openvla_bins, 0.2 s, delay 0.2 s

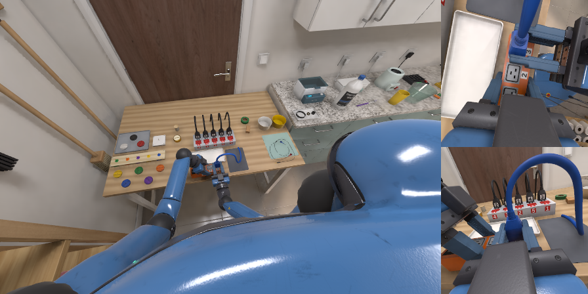R -20 105 892, -21 -82 53, 98 -18 11, 33. L -81 134 905, 43 41 80, 21 82 -53, 50. Camera 870, 0 -54 -84

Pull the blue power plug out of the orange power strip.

128 125 124 128 128 128 0 128 128 129 128 128 128 108
